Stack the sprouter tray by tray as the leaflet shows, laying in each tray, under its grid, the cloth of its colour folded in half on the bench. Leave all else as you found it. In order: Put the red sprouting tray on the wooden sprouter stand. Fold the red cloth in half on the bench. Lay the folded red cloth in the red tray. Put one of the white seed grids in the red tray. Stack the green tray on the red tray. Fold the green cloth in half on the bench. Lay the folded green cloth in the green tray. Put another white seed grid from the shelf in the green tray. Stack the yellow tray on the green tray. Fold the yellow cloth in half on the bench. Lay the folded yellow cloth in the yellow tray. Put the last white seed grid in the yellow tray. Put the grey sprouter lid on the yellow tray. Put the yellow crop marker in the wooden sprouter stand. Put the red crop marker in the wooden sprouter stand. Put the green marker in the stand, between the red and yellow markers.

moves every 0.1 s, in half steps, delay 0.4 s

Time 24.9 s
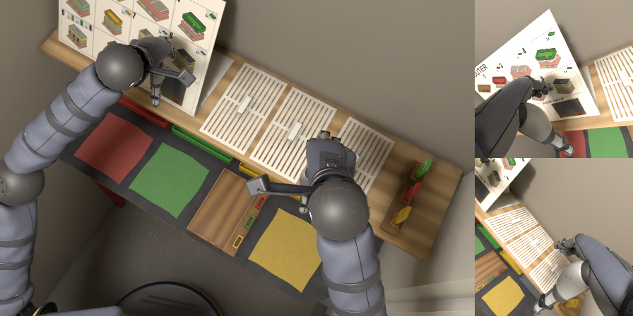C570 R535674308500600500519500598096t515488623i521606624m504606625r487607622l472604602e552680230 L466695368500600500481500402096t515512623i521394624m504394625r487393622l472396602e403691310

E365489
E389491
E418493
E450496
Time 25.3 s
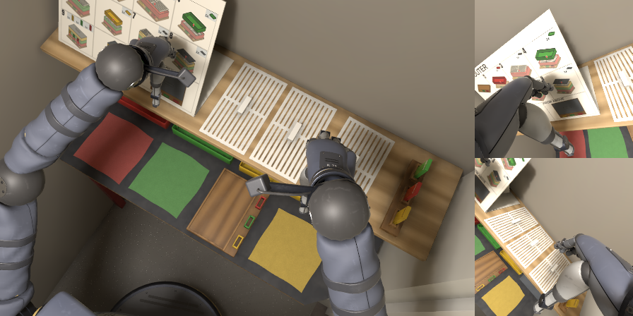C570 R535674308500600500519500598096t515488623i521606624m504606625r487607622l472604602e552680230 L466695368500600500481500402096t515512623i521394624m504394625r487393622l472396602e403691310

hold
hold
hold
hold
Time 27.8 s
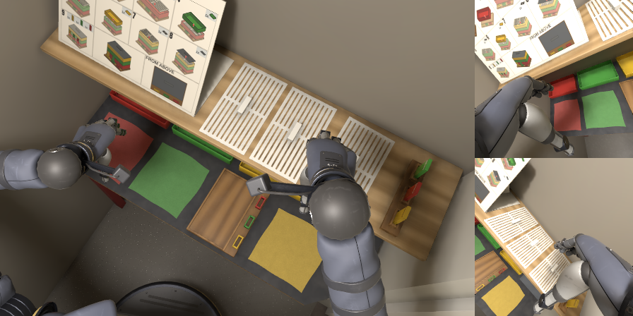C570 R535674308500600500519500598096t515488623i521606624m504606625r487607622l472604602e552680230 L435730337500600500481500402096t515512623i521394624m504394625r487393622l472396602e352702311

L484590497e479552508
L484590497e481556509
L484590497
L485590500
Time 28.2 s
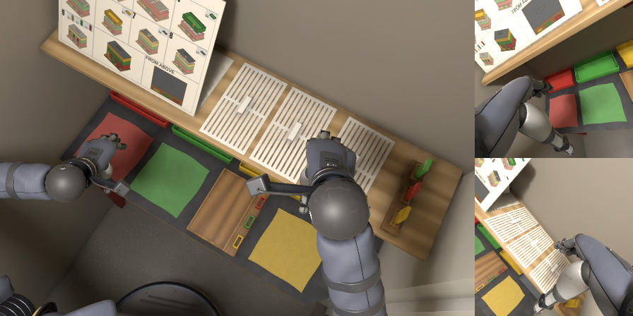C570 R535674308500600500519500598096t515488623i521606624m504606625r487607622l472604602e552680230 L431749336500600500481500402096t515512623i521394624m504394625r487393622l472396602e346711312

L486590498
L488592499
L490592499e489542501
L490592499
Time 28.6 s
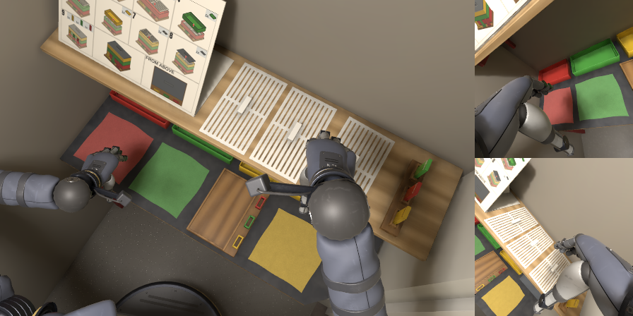C570 R535674308500600500519500598096t515488623i521606624m504606625r487607622l472604602e552680230 L427769335500600500481500402096t515512623i521394624m504394625r487393622l472396602e342722314

L492588500
L494572500
L496550501
L498526499
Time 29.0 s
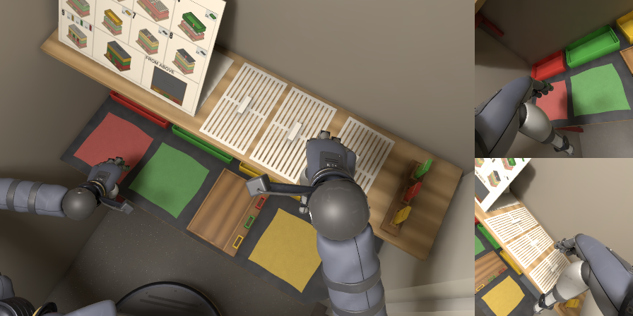C570 R535674308500600500519500598096t515488623i521606624m504606625r487607622l472604602e552680230 L425789335500600500481500402096t515512623i521394624m504394625r487393622l472396602e339732314

hold
hold
L500500500
B500500499
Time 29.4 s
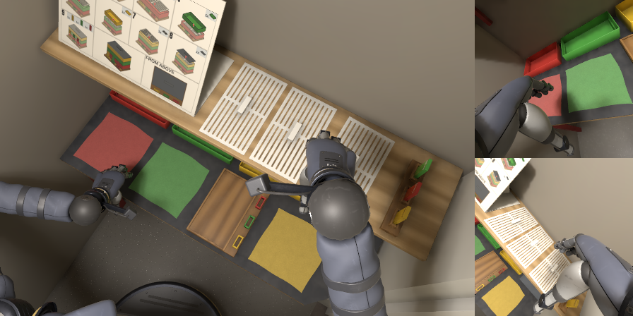C570 R535674308500600500519500598096t515488623i521606624m504606625r487607622l472604602e552680230 L424803335500600500481500402096t515512623i521394624m504394625r487393622l472396602e339741314

B504500491
B512500475
R502500501 B520499457
L505502503 B525499443
R509504504 B528498436
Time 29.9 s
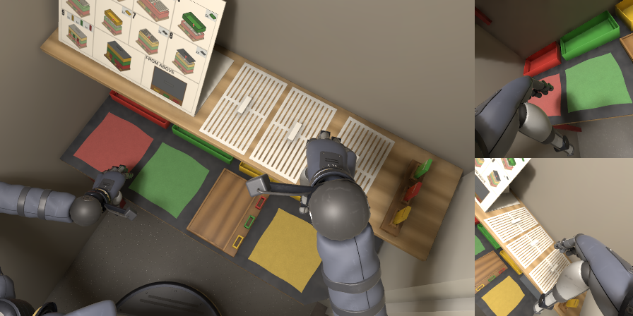C570 R535674308500600500519500598096t515488623i521606624m504606625r487607622l472604602e552680230 L424803335500600500481500402096t515512623i521394624m504394625r487393622l472396602e339741314

B529498435
L500498498 B528498439
B523499450
B517499464
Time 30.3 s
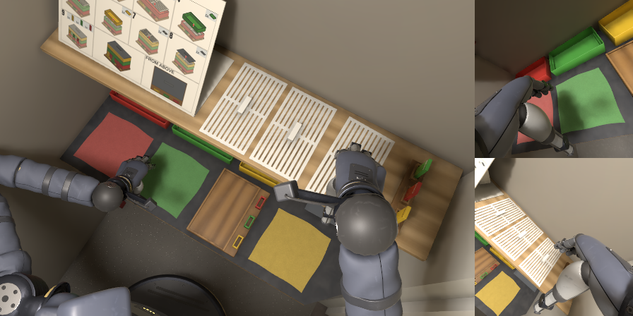C570 R549674303500600500532500595096t515488623i521606624m504606625r487607622l472604602e554680223 L442803345500600500468500405096t515512623i521394624m504394625r487393622l472396602e352741332

B509500481
R494498498 L496498498
R492496498 L494498498
hold
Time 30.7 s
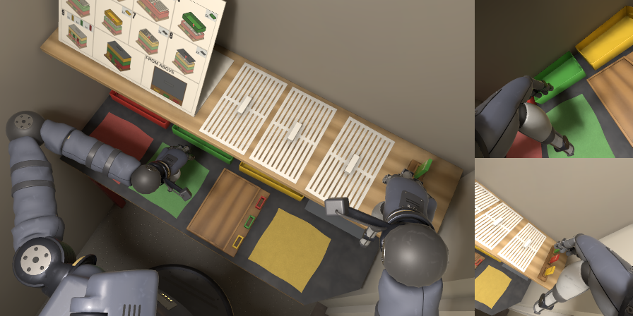C570 R565675293500600500548500588096t515488623i521606624m504606625r487607622l472604602e557680213 L467803352500600500452500412096t515512623i521394624m504394625r487393622l472396602e377741357

hold
hold
hold
hold
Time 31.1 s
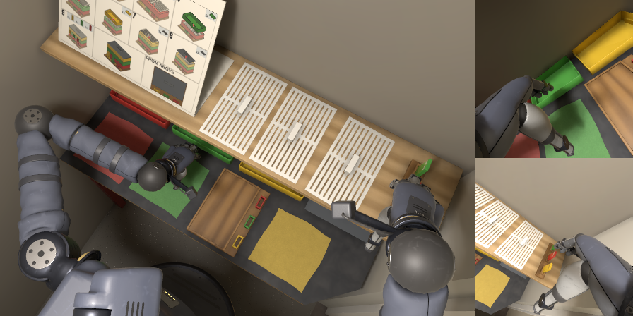C570 R566674291500600500549500587096t515488623i521606624m504606625r487607622l472604602e557680212 L469803353500600500451500413096t515512623i521394624m504394625r487393622l472396602e382741361

hold
hold
hold
Le496520498
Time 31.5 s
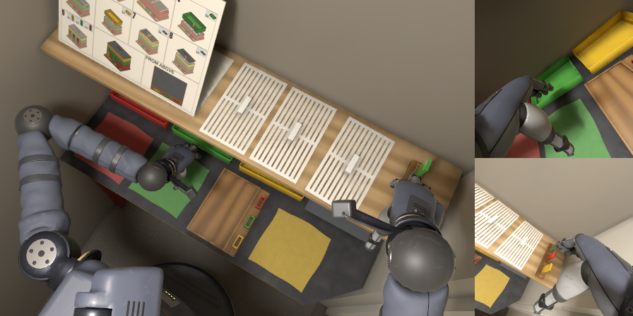C570 R566674292500600500549500587096t515488623i521606624m504606625r487607622l472604602e557680212 L469803353500600500451500413096t515512623i521394624m504394625r487393622l472396602e382741361

Le490542496
Le492560492
Le490566490
Le493568486
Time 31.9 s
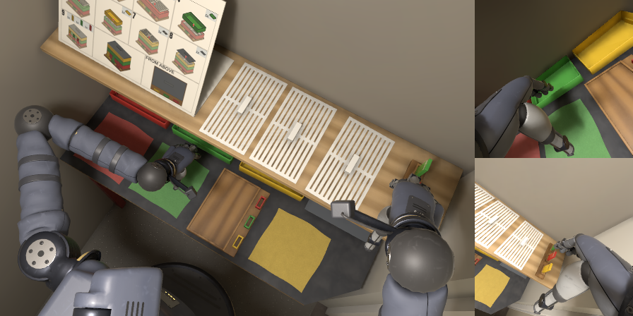C570 R566674292500600500549500587096t515488623i521606624m504606625r487607622l472604602e557680212 L469803353500600500451500413096t515512623i521394624m504394625r487393622l472396602e382741361

Le497568484
Le501568482
Le503568480
Le505566478
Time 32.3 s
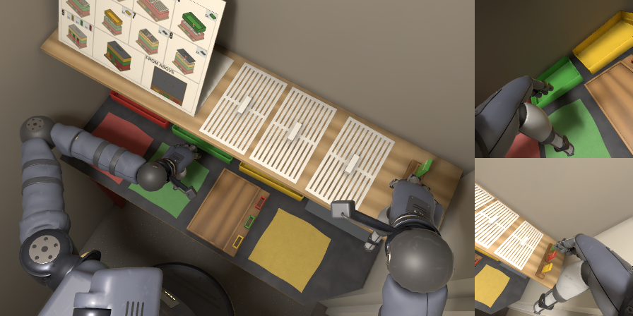C570 R566674292500600500549500587096t515488623i521606624m504606625r487607622l472604602e557680212 L469803353500600500451500413096t515512623i521394624m504394625r487393622l472396602e380753359

Le509568474
Le513568469
Le515568467
Le518568463
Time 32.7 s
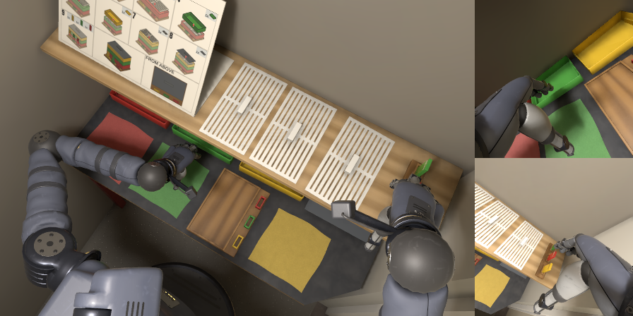C570 R566674292500600500550500587096t515488623i521606624m504606625r487607622l472604602e557680212 L469803353500600500451500413096t515512623i521394624m504394625r487393622l472396602e380767355

Le524568459
Le522554465
hold
hold
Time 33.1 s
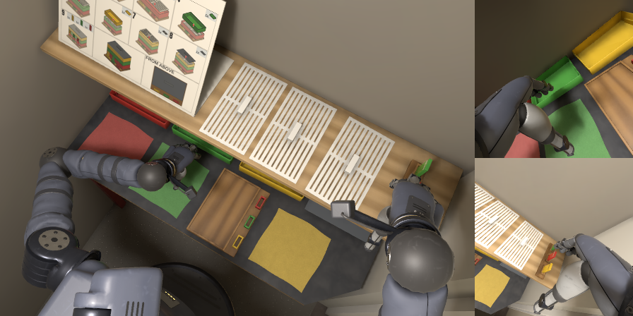C570 R566674292500600500550500587096t515488623i521606624m504606625r487607622l472604602e557680212 L469803353500600500451500413096t515512623i521394624m504394625r487393622l472396602e383782349

hold
E502500
E518500
E546500
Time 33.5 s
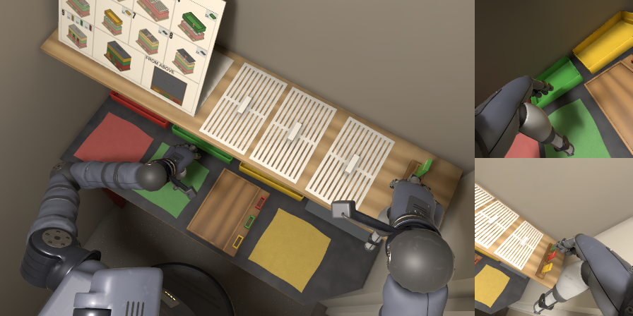C570 R566674292500600500550500587096t515488623i521606624m504606625r487607622l472604602e557680212 L469803353500600500451500413096t515512623i521394624m504394625r487393622l472396602e386792343

E581500
E612500
E634500
E645500
E642500
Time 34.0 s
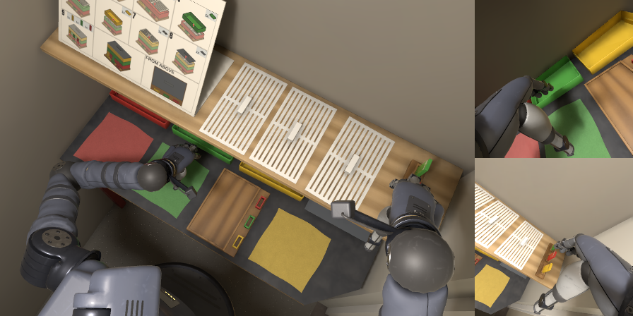C570 R566674292500600500549500587096t515488623i521606624m504606625r487607622l472604602e557680212 L469803353500600500451500413096t515512623i521394624m504394625r487393622l472396602e386792343

E626500
E598500
E562500
hold
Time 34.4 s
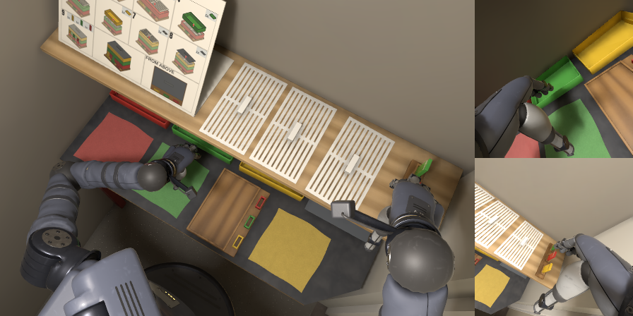C570 R566674292500600500549500587096t515488623i521606624m504606625r487607622l472604602e557680212 L469803353500600500451500413096t515512623i521394624m504394625r487393622l472396602e386792343

hold
hold
hold
hold
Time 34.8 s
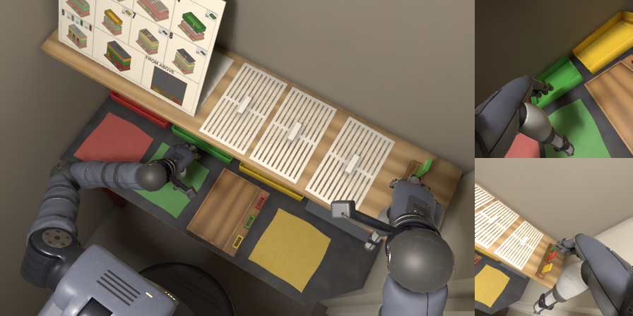C570 R566674292500600500549500587096t515488623i521606624m504606625r487607622l472604602e557680212 L469803353500600500451500413096t515512623i521394624m504394625r487393622l472396602e386792343

hold
L485500511t500498501i500502501m500502500r500503500l500502501
L468500525t500490501i500510501m500511500r500511500l500508504
L450502542t500489501i500511501m500512500r500512500l500508504
L438504553t500487500i500513500m500512500r500512500
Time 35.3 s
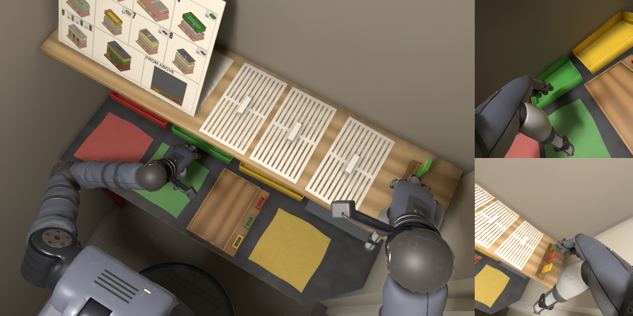C570 R566674292500600500550500587096t515488623i521606624m504606625r487607622l472604602e557680212 L469803353500600500451500413096t515512623i521394624m504394625r487393622l472396602e386792343

L433506561t500488500i500511500m500512500r500512500l501505503
L434506563t500487500i500512500m500512500r500512500l501512503
L437508563t500487500i500512500m500512500r500512500l500511503
L438508565t500494500i500504500m500505500r500505500l500512501
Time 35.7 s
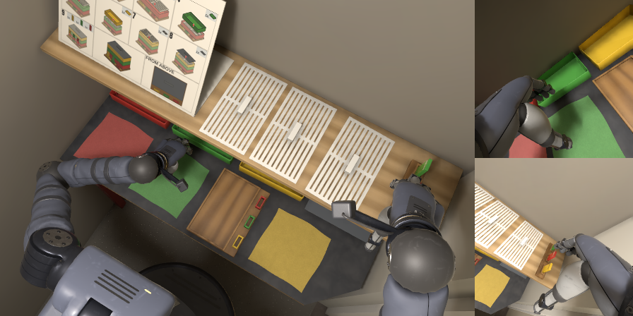C570 R566674292500600500550500587096t515488623i521606624m504606625r487607622l472604602e557680212 L464803358500600500451500413086t515504624i521403626m504403625r488402622l472402605e378790342

L439510567t500496500i500505500m500505500r500505500
L442512568t500499500i500502500m500501500
L444514568t500489499i500507499m500504499
L445514570t500498500i500502500m500501500
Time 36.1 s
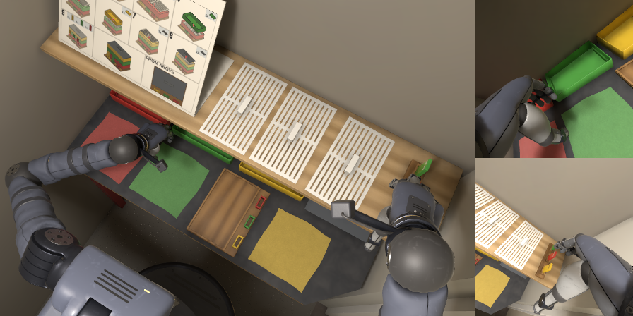C570 R566674292500600500549500587096t515488623i521606624m504606625r487607622l472604602e557680212 L448805373500600500450500413054t515487624i521419625m504418625r488418622l473417611e361782338

L448518571t501488498i500506499m500505499
L450522570t500504500i500498500m500500501
L453524571
L455528571t499507501
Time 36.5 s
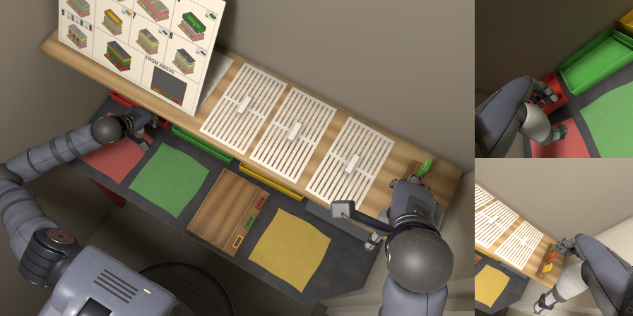C570 R566674292500600500549500587096t515488623i521606624m504606625r487607622l472604602e557680212 L435808388500600500450500413044t515481624i521424625m504422625r488421622l473420609e351775334

L458532572
L462532570
L469526559
L478518542
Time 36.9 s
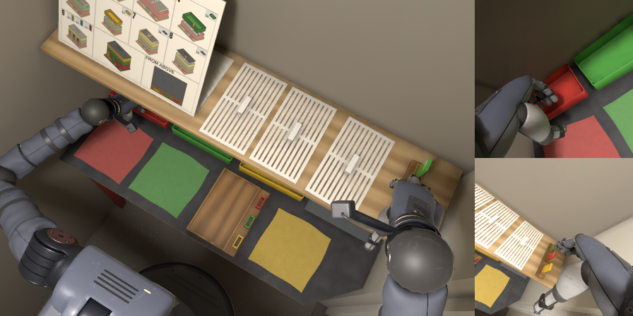C570 R566674292500600500550500587096t515488623i521606624m504606625r487607622l472604602e557680212 L425812403500600500451500413044t515482624i521424625m504422626r488422622l473420609e349772334

L490510522
hold
hold
hold
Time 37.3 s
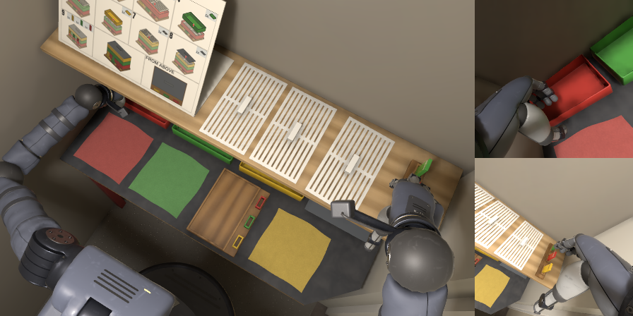C570 R566674292500600500550500587096t515488623i521606624m504606625r487607622l472604602e557680212 L417819417500600499451500413047t515484624i521423625m504422626r488422622l473420609e352774336

Le503510498
Le514530492
Le525548488
Le532554487
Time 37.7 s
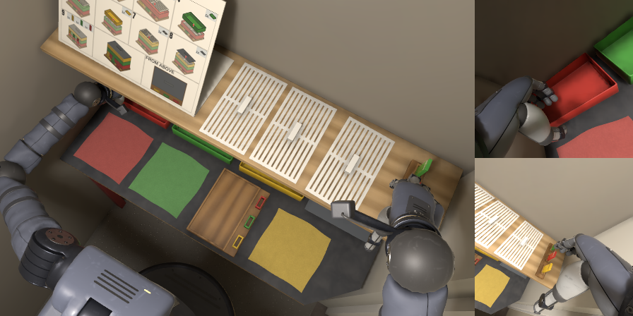C570 R566674292500600500550500587096t515488623i521606624m504606625r487607622l472604602e557680212 L416819419500600500451500413047t515484624i521423625m504422626r488422622l473420609e353775336

Le537556488
Le543554487
Le549552488
Le554550490
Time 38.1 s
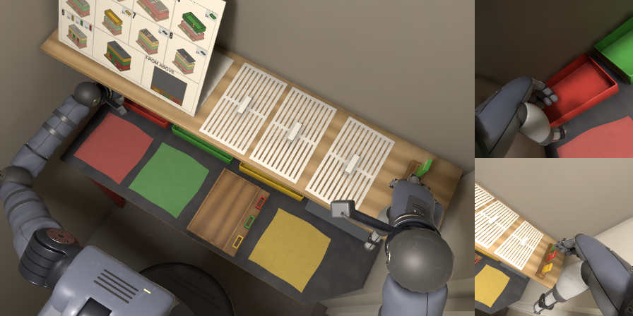C570 R566674292500600500549500587096t515488623i521606624m504606625r487607622l472604602e557680212 L416819419500600500451500413047t515484624i521423625m504422626r488422622l473420609e356780335

Le542536492
hold
hold
L505508502t500498500i500501500m500503499r500502500l500502500
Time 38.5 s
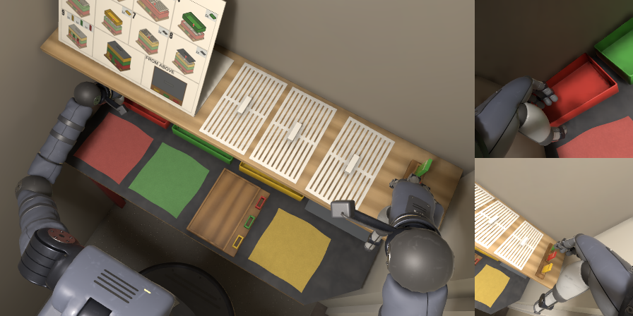C570 R566674292500600500549500587096t515488623i521606624m504606625r487607622l472604602e557680212 L416819419500600500451500413047t515484624i521423625m504422626r488422622l473420609e365792332

L509520504t500494500i500504500m500506499r500505500l500505500
L515534506r500505500l500505500
L517544506500502500500i500504500m500504500r500505500l500504500
L515550506t500497499i500501500m500501500
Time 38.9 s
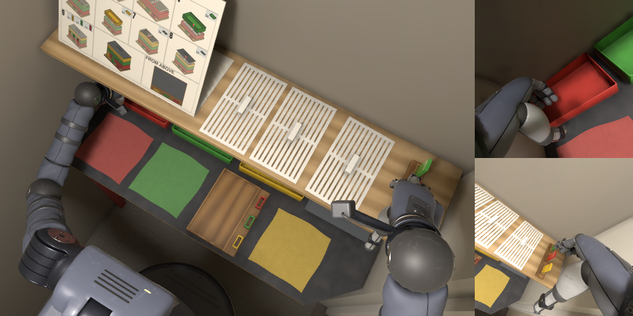C570 R566674292500600500549500587096t515488623i521606624m504606625r487607622l472604602e557680212 L416820419500600500451500413047t515484624i521423625m504422626r488422622l473420609e370797331

L509550504t501489498i500505500m500502500r500501500
L505552502t500499500i500500501m500501500
L503552501t500493499i500504500m500503500
L500542500t499505501i500499500m500499500
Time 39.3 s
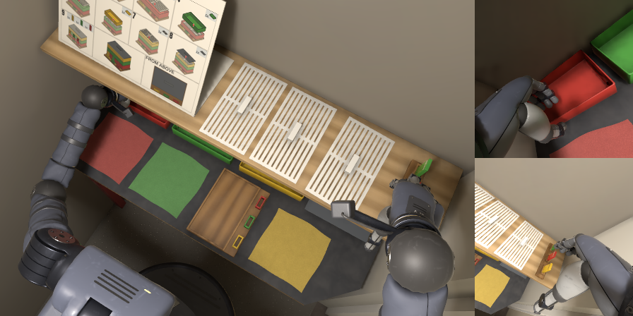C570 R566674292500600500549500587096t515488623i521606624m504606625r487607622l472604602e557680212 L420827420500600500450500414036t515479624i521427625m504428625r488427622l473425609e373798331

L500530500
L500514500
hold
hold
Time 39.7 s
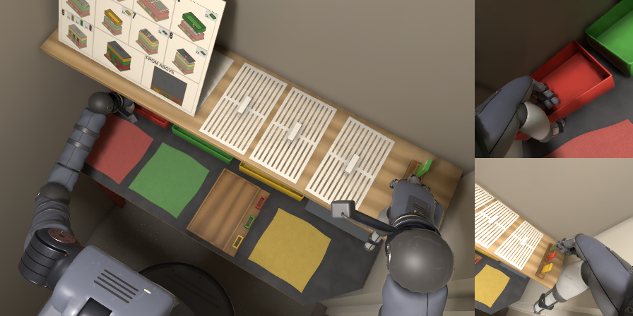C570 R566674292500600500550500587096t515488623i521606624m504606625r487607622l472604602e557680212 L421838420500600500450500413028t515473623i521430625m504430625r488428622l473426609e375801329

hold
L500500500
hold
Lt500496500i500504500m500504500r500505500l500505500
hold
Lt500496500i500504500m500504500r500505500l500505500
Lt500496500i500505500m500504500r500505500l500505500
Lm500504500r500505500l500505500
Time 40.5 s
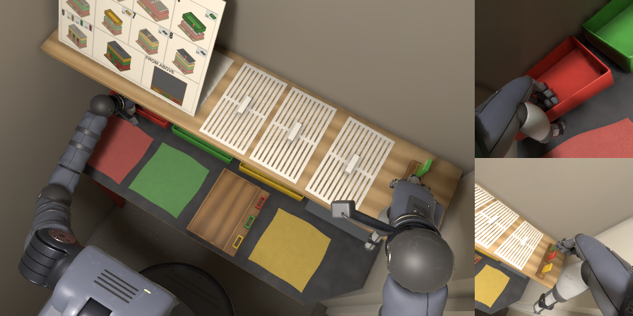C570 R566674292500600500550500587096t515488623i521606624m504606625r487607622l472604602e557680212 L421841420500600500450500413034t515477624i521429625m504428625r488428622l473426609e376802328

Lt500497500i500505500m500504500r500505500l500505500
Lt500496500i500505500m500504500r500505500l500505500
Li500505500m500504500r500505500l500505500
Lt500496500i500505500m500504500r500505500l500505500
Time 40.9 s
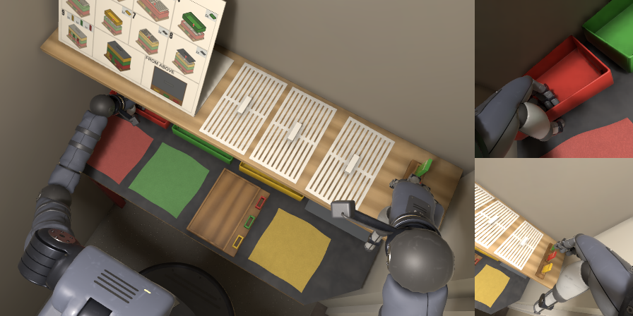C570 R566674292500600500550500587096t515488623i521606624m504606625r487607622l472604602e557680212 L421841420500600500450500413025t515473624i521433625m504433625r488434622l472432609e376802328

Lt500496500i500505500m500504500r500505500l500505500
Lt500496500i500505500m500504500r500505500l500505500
Lt500496500i500505500m500504500r500505500l500505500
Lt500496500i500505500m500505500r500505500l500504500
